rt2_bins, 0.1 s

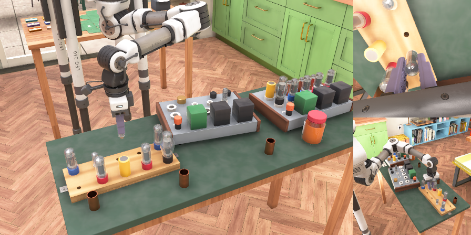R 669 -183 136, 0 -1 -100, -96 27 0, 19. Base. Camera 1504 -473 729, -73 42 -54, 51 86 -1

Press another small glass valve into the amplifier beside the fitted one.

0 125 145 133 128 128 128 255 128 128 128
